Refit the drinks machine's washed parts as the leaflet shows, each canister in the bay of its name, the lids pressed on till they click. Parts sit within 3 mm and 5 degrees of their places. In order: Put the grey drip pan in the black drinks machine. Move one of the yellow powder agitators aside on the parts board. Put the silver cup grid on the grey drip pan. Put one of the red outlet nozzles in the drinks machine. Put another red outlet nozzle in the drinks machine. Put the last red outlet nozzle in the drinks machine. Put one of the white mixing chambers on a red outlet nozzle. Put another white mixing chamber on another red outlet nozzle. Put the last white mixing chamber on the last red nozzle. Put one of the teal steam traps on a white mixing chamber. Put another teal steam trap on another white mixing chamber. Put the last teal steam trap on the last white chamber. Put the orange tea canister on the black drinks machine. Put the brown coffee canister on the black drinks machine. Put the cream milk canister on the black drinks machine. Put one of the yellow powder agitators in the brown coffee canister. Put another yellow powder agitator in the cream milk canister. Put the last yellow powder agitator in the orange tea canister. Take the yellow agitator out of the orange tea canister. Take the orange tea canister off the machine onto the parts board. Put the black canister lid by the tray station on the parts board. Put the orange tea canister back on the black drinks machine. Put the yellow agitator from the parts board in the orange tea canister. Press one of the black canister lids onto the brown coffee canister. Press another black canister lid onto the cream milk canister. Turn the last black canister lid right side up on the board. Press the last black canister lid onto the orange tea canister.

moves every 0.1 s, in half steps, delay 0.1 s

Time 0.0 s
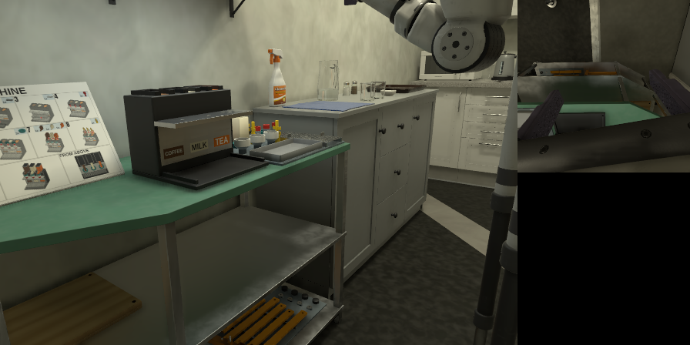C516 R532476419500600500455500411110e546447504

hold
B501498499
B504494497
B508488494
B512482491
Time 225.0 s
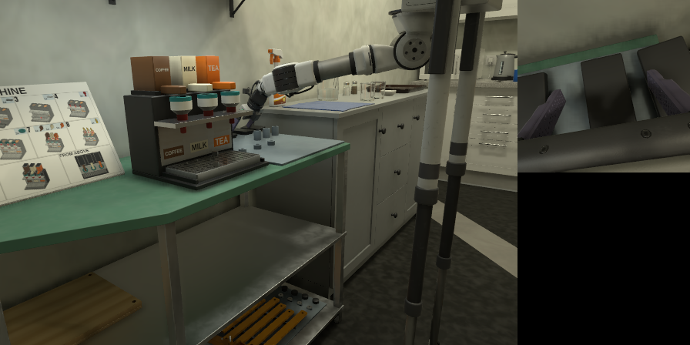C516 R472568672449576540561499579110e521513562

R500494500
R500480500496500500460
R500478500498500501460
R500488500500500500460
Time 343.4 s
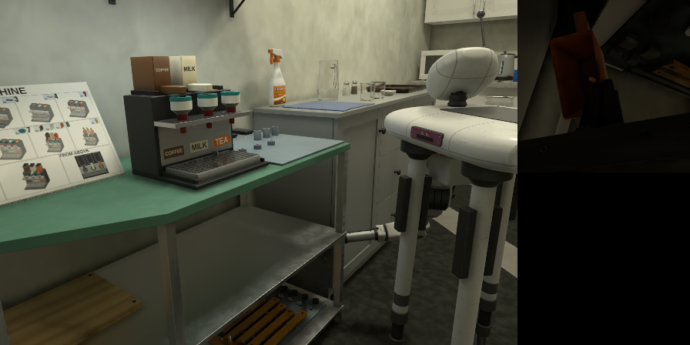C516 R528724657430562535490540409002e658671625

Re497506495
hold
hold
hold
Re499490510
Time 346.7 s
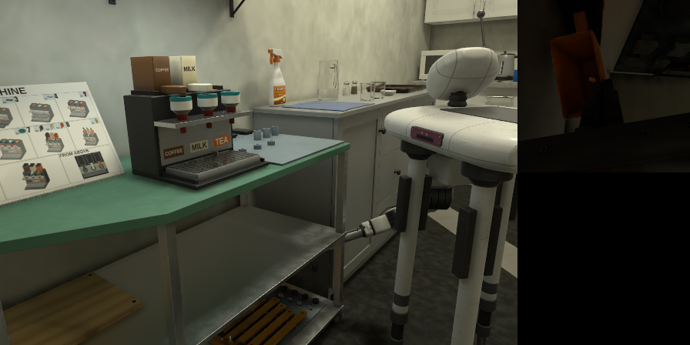C516 R523733665439564547456522413002e643664633

R491502512499508507500
R491502512500508509500
R491502512500508509500e492512491
R492502511500508509500e491506496
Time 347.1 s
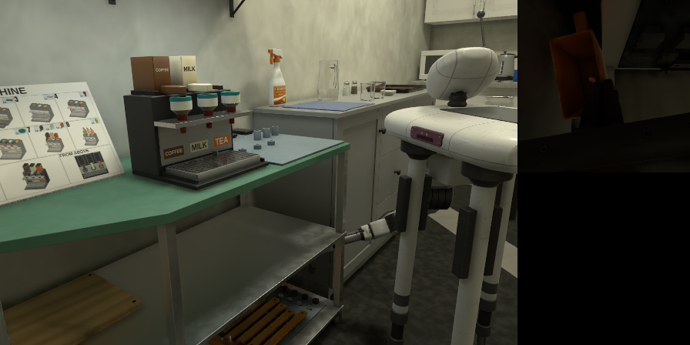C516 R521734667438560551449519416002e642668629

R491502512500506509500e490506494
R491504512500506509500
R491504512501506511500
R491504512501506511500
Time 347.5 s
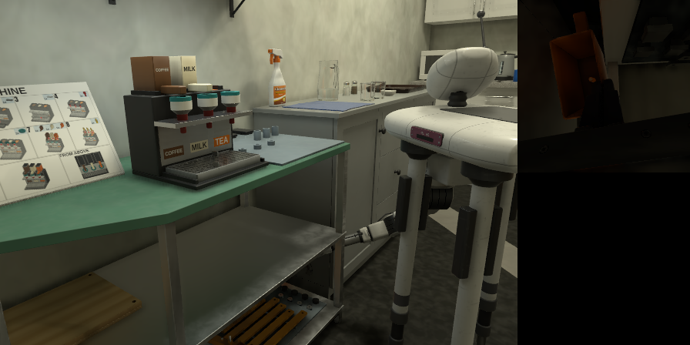C516 R519734670437557554444515419002e640670627

R491502512501506511500
R491502512503504510500e491512489
R492504511502504508500e492506493
Re495502498
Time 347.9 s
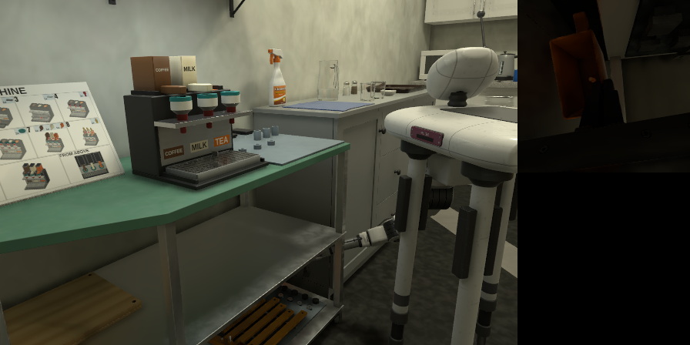C516 R517735672436552556441512420002e638673624

hold
R500498500501500502500
hold
hold
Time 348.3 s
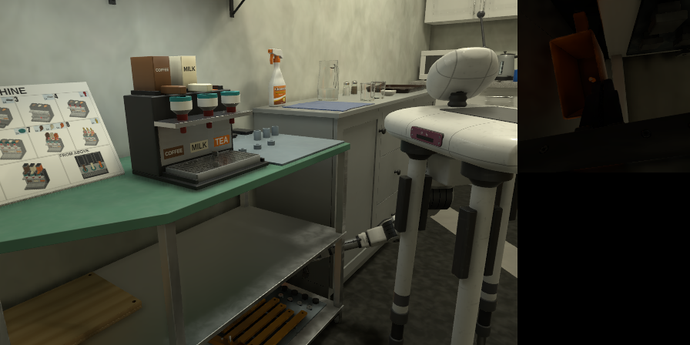C516 R516735673435550557439511421002e638673624

R500496500499502503500
R501494502500504504500e501496502
R501492502498506505500
R502492503498506505500
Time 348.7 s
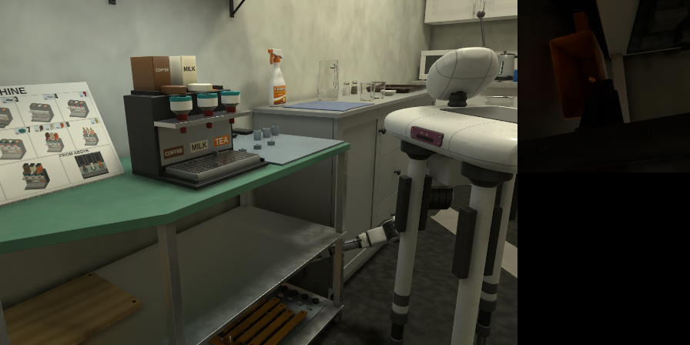C516 R516735673435549558438510422002e638673624

R503494501498506505500
R502492503499506507500e503500501
R500492504501504506500e499494507
R498494505501504506500e497496504
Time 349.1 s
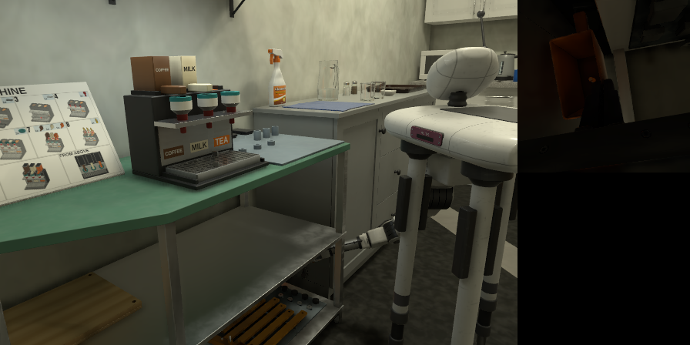C516 R517733674436547560434506425002e638673624

R497500504501504506500
R497500504501504506500e495502498
R497500504502502508500
R496500505504502507500e495500498
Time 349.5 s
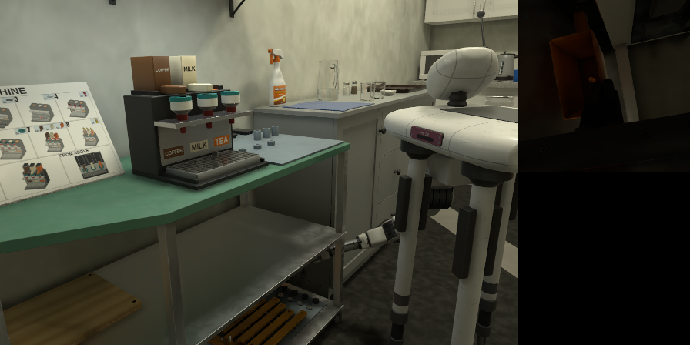C516 R516733674435544562432503427002e637673624

R494504506504500507500e493500499
R495504507506498506500e491498500
R497506506506498506500e495500498
R494504506506498506500
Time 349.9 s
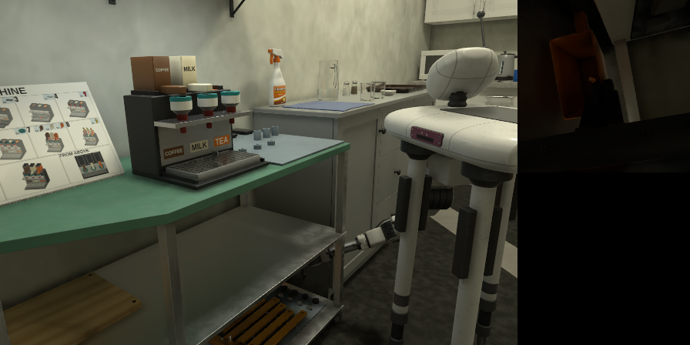C516 R515734676433539563432502426002e636673624

R494504506506496506500e492502498
R495504507506496506500e491498500
R494504510506498506500e487498501
R491508508506498506500e483500498
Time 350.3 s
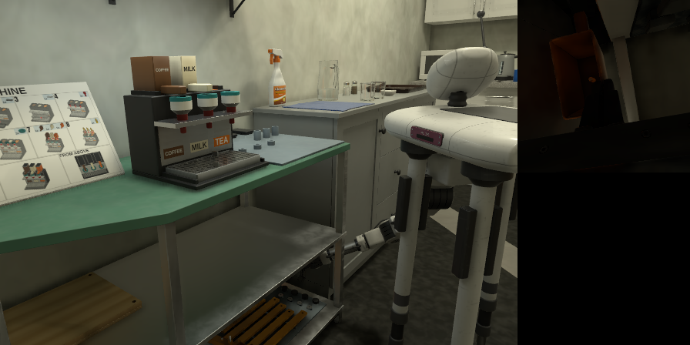C516 R514735677430534563434502425002e634673624

R487506510506498506500e477500497
R486506512505498504500e475498496
R485504513503500505500e474500494
R484504516503500505500
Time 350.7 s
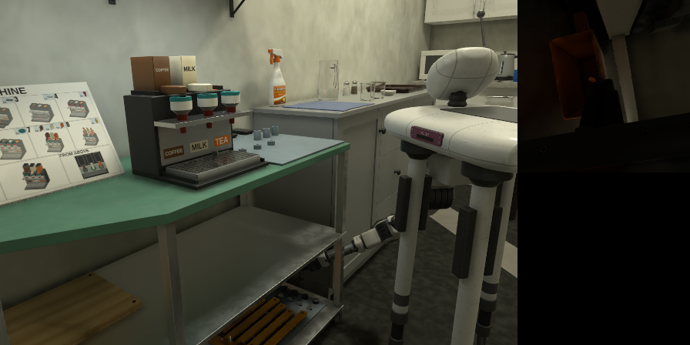C516 R512736679428530563435502424002e630673623

R483502514
R485502513502500503500
R483500514
R485502513
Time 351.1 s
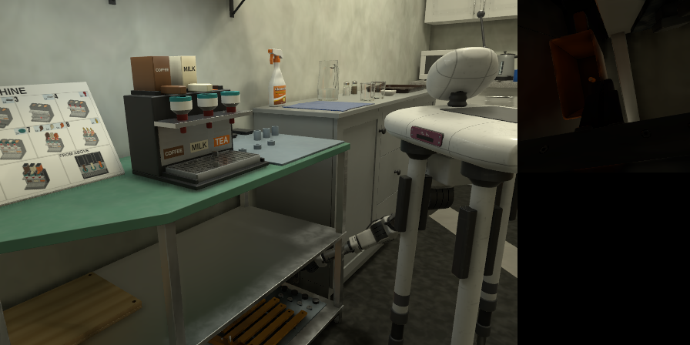C516 R508737682427527563435501424002e624673622

R489498509e486502492
hold
hold
hold
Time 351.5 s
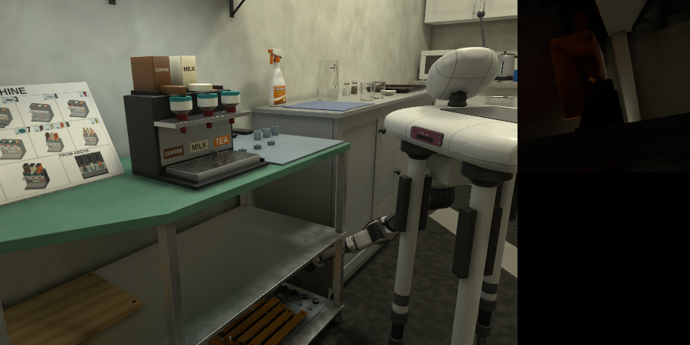C516 R506737684427527563435501424002e621673620

R498500501502500499500
R493502504503502498500
R491502505503502496500
R491500505503502496500
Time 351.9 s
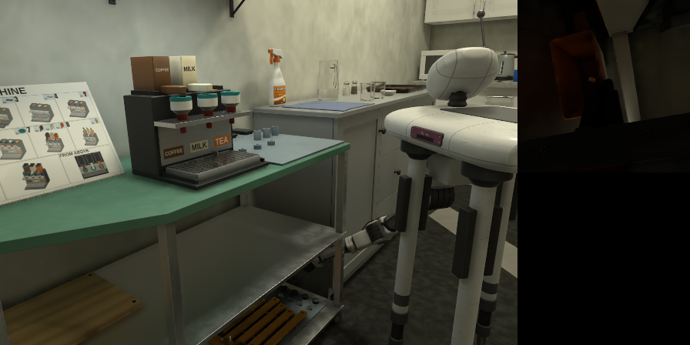C516 R505737685428527564434503425002e619673620

R494500506503502496500
R492502502
R493502504503502496500
R491500505
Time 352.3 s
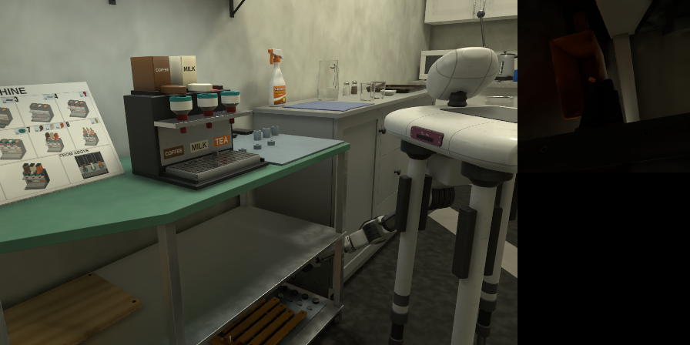C516 R503738686430529565434505426002e615672619

R491500505503502496500
R492502507503502496500
R490502506503502496500
R492500507503500496500
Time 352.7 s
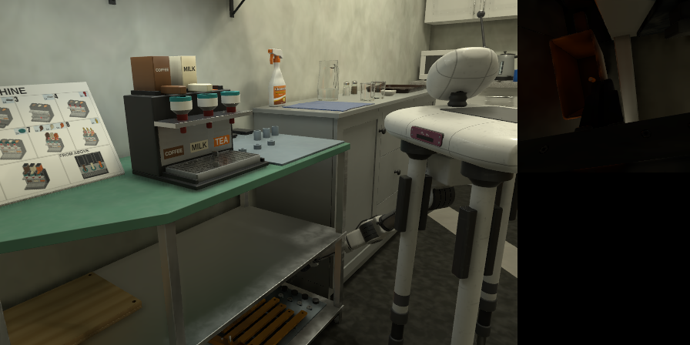C516 R501738687431530566433508426002e611671618

R495498503
hold
hold
R500500500
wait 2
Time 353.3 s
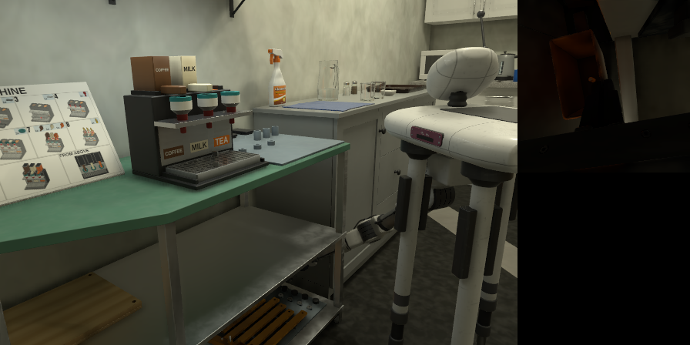C516 R500738687431530566433509426002e610670618

R498500501
R495500503
hold
hold
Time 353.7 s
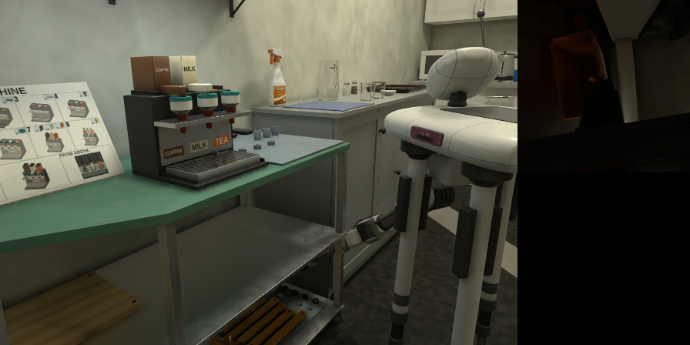C516 R500739688432531566433509426003e609670618

hold
R499498503501500502500
R499502503500500500500
R497502504
R498504501501500497500
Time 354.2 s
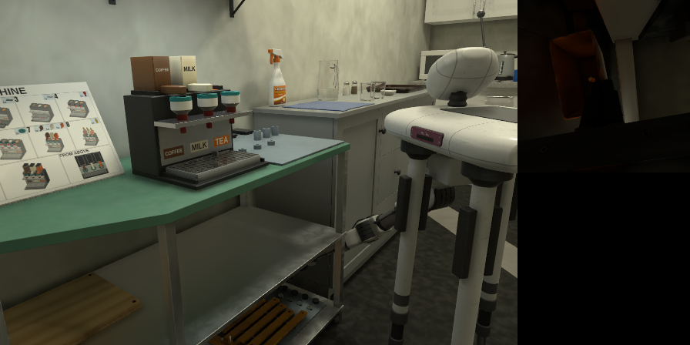C516 R500739688432532566433509426002e608670617

hold
hold
hold
R497504504499500498500
R496506505496500497500
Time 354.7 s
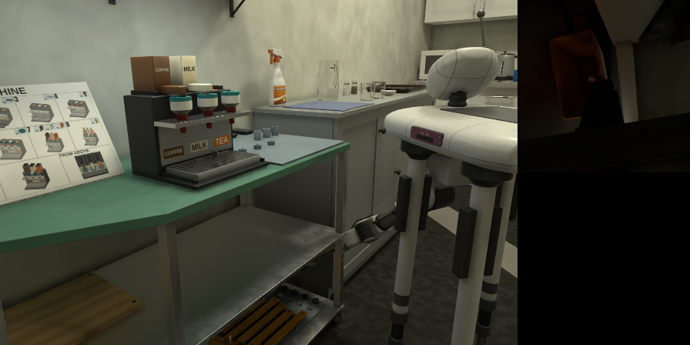C516 R499740688433533566433510426002e606669617

hold
R500508500
hold
hold
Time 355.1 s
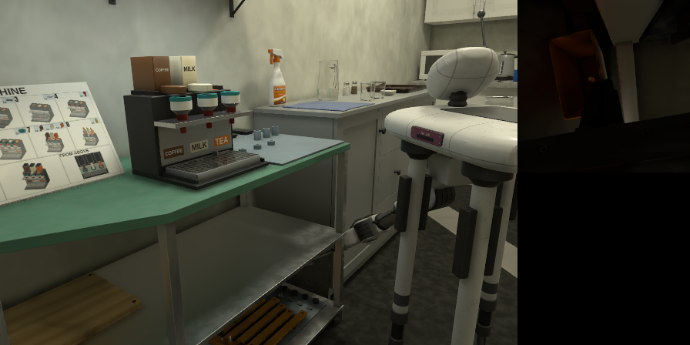C516 R499740689433534566433510426002e606669617

R503504501498498501500
R507500501497498502500
R511496499497498502500
R510496497497498502500
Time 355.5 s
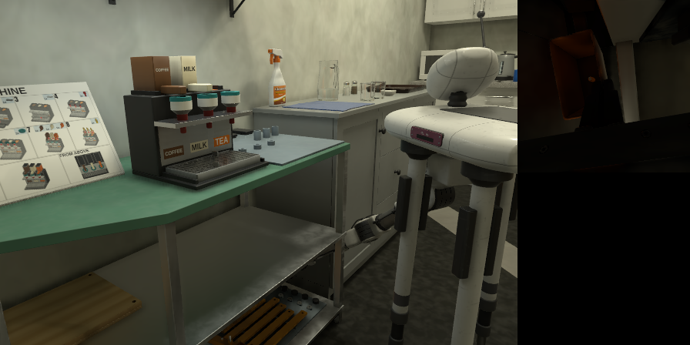C516 R500740689432533565433509426002e608670618

R510496497497498504500
R507498496498500505500
R507498496498500505500
R507498492497500504500
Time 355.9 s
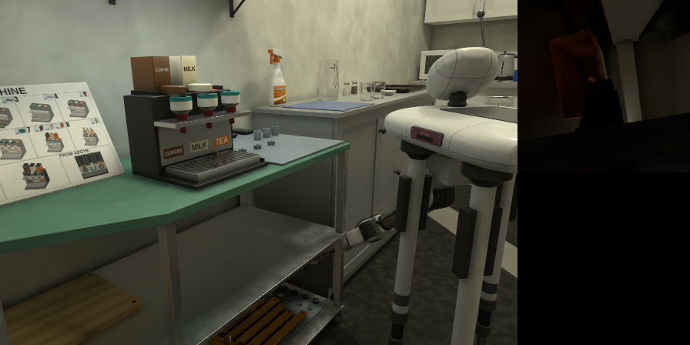C516 R502739688431533564434505425002e612671619

R508498493497500504500
R505498493497500504500
R505498493497500504500
R505496493497500504500
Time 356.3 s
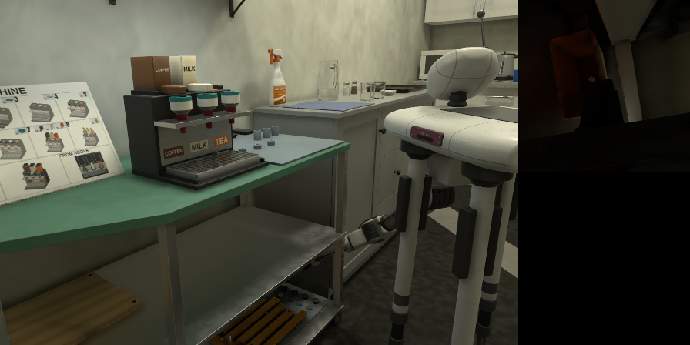C516 R503739687430533563434502425002e615672619

R505498493497500504500
R505496493497500504500
R506496494497500502500
R503496494496502500500
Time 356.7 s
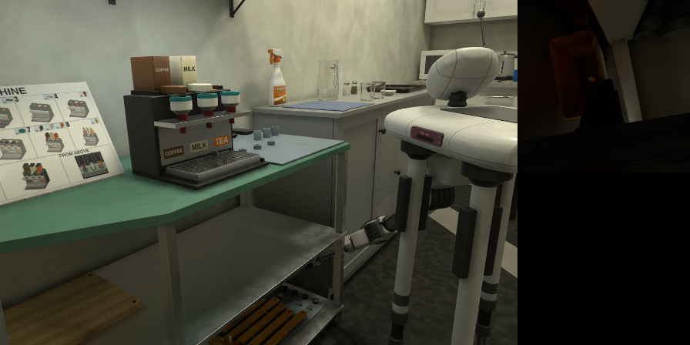C516 R504739685429533562434498425002e619673620

R503496496496502500500
R501496497
R502496499497502499500e503492510
R501496497496502500500
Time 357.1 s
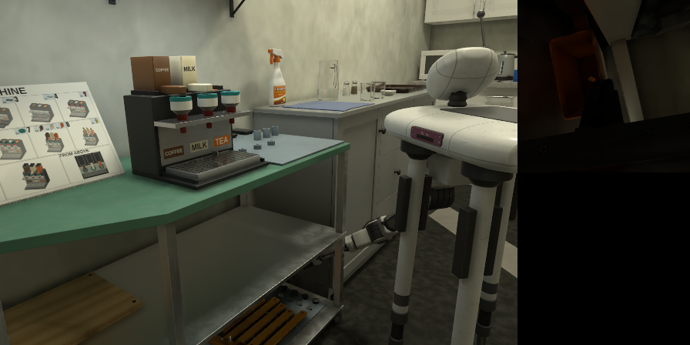C516 R505739684430535562433496426002e620672621

R501494497496502500500
R502494499497502499500
R503494501497502499500
R502496499497502499500
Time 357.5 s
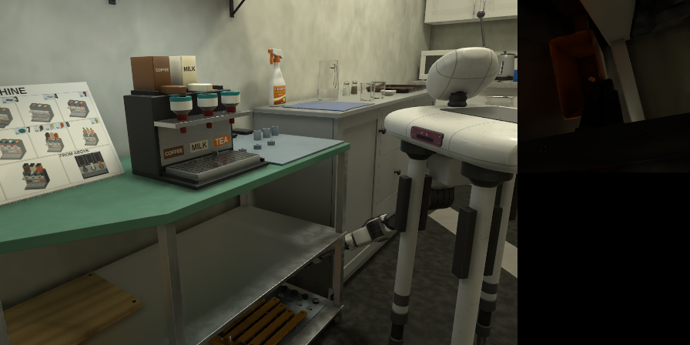C516 R505738684431538562432494427002e621671623

hold
hold
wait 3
R498498501
hold
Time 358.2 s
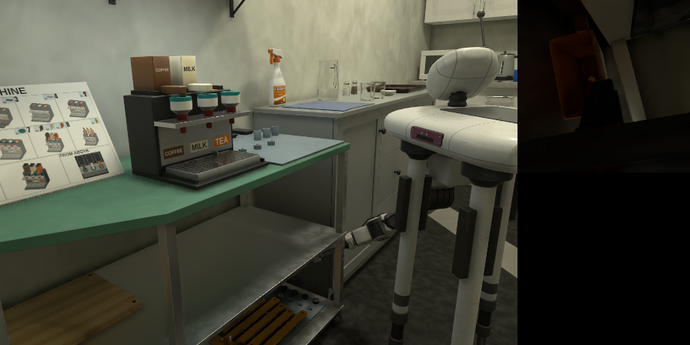C516 R505737684432539562431494428002e621670623

hold
hold
R501500502
R501502502503500501500
R498502501504498503500
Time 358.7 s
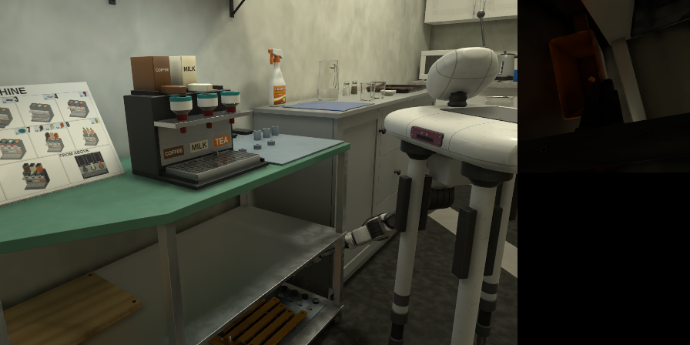C516 R505737684432538562431494428002e621671623

R498502501504498503500
R500500500504498503500
R501500502505498502500
R499502503
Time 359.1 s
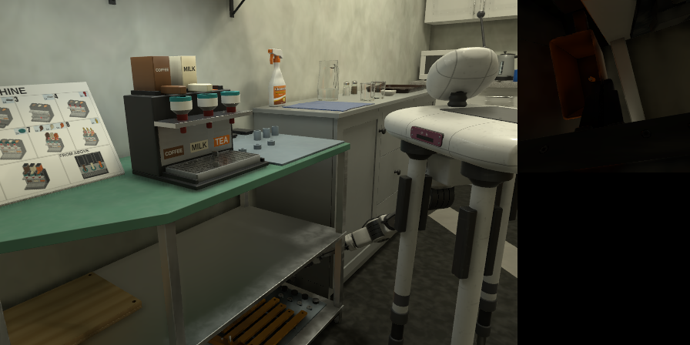C516 R505738684430536562432495426002e620672622

R498504501503498501500
R497504499503498501500
R500504500504498500500
R500506500504498500500
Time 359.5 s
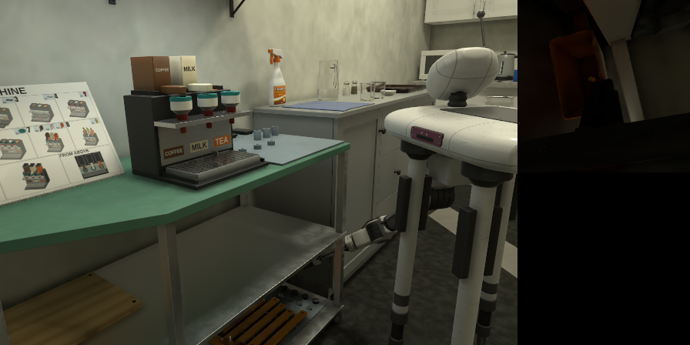C516 R505739684429535562433496425002e619672621

R498506501
R498506501502498499500
R500506500503498498500
hold
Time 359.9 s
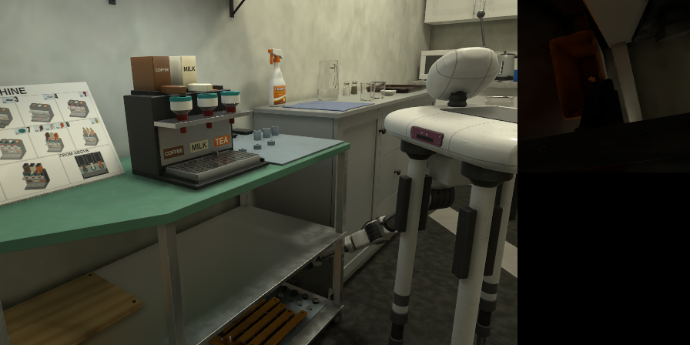C516 R504740685429534561435498424002e618673620

R499502498500498500500
hold
hold
R507498496502500499500
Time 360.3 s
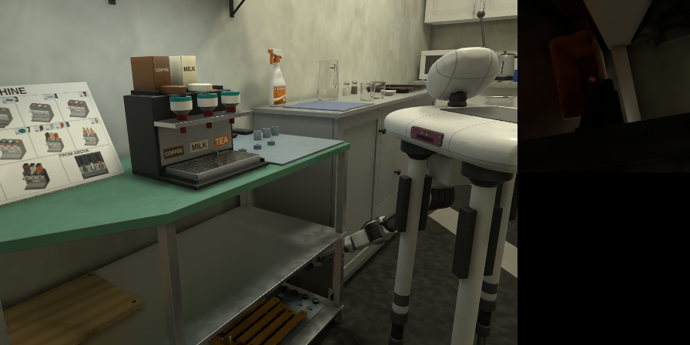C516 R504741684428535560435498424002e618673620

R513498490
R515498487
R515500487
R516498488502498499500e524498510
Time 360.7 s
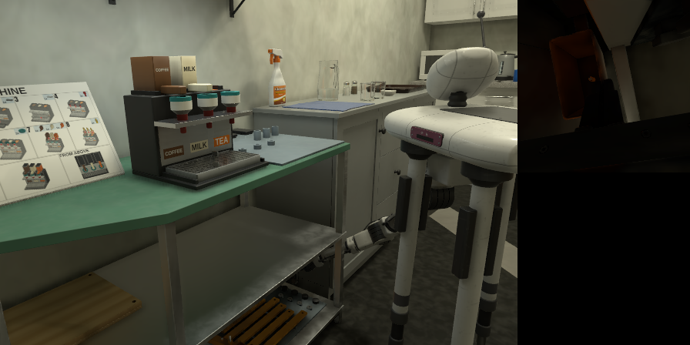C516 R507741682428535560435499424002e623674620

R515498487e521494513
R516498488
R515500487
R515498487
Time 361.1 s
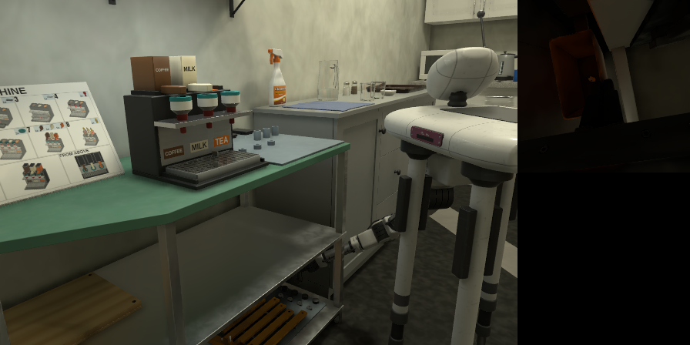C516 R511741679428535560436500423002e627673622

R516498488500498500500
R515498489e520498507
R515498489e518494511
R516498488
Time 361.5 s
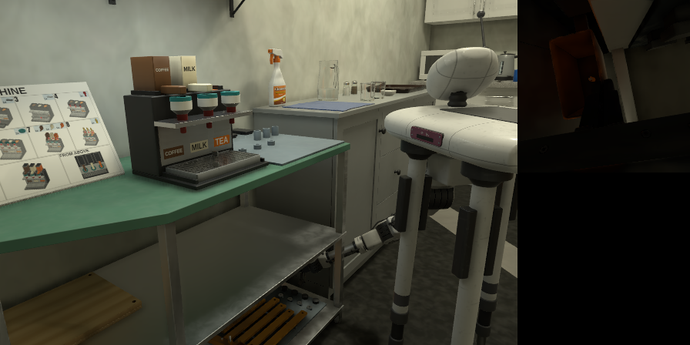C516 R514741677428536559436500423002e632673623

R515498487
R515498487
R515500487
R516500488e518498504
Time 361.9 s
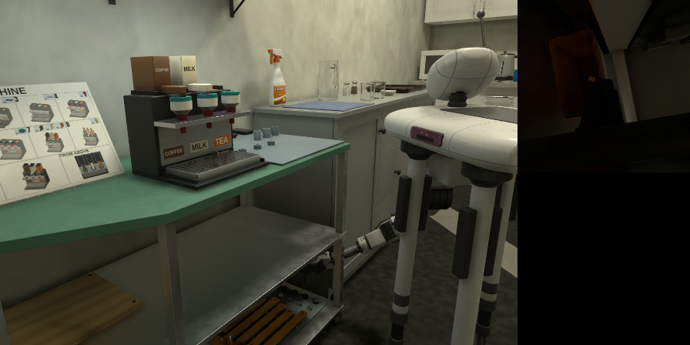C516 R518741674428536559437500423002e636674623

R515498489e516492507
R516498491e517494506
R517498490500498500500
R516498488
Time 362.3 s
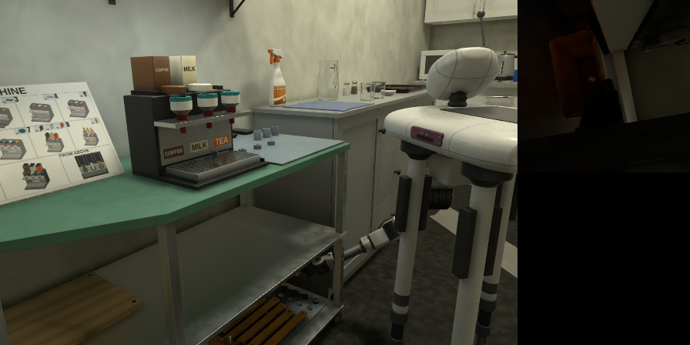C516 R521741672428536559437500422002e640673625

R516498488
R516498488
R515498489498498501500
R515498489
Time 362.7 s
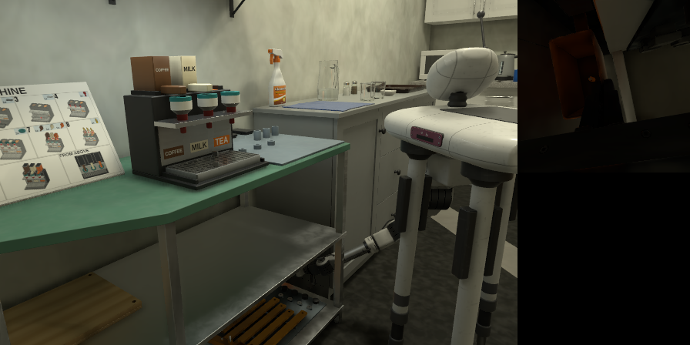C516 R525741670427536558438499422002e645673625

R515496489
R509498492
R503498498500500500500
hold
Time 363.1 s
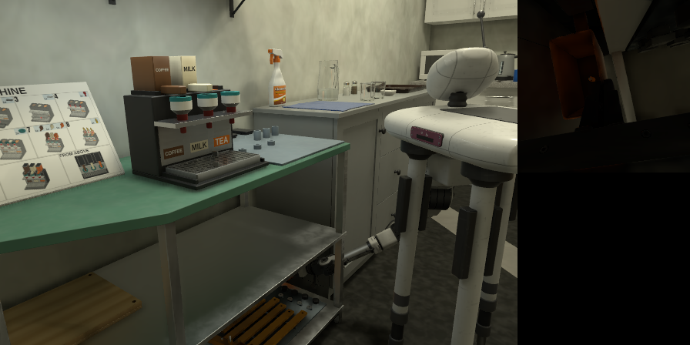C516 R527741668427537557438499422002e647673625

R500498500
hold
R501498497501500497500
R501496497499502494500
R500496496498502492500
